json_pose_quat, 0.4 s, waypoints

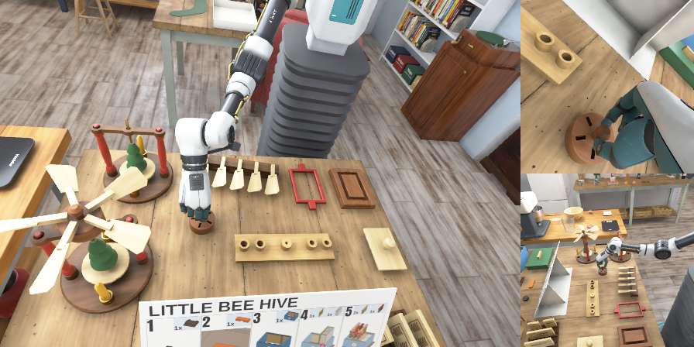R 628 -358 56, 0 0 -100, 97 23 0, 6, tips 15 31 124, 16 61 125, 7 44 70, -10 40 61, -21 40 55. Base. Camera 1049 -298 714, -67 11 -74, -2 99 17
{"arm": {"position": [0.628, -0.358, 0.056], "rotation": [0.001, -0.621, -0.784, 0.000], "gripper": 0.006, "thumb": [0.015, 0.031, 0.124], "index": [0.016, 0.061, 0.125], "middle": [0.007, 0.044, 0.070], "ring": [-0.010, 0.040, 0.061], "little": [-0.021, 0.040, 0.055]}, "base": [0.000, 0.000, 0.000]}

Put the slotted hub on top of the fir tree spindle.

{"arm": {"position": [0.622, -0.367, 0.081], "rotation": [0.001, -0.646, -0.763, 0.001], "gripper": 0.000, "thumb": [0.017, 0.049, 0.119], "index": [0.018, 0.045, 0.119], "middle": [0.007, 0.044, 0.066], "ring": [-0.010, 0.041, 0.058], "little": [-0.021, 0.040, 0.052]}}
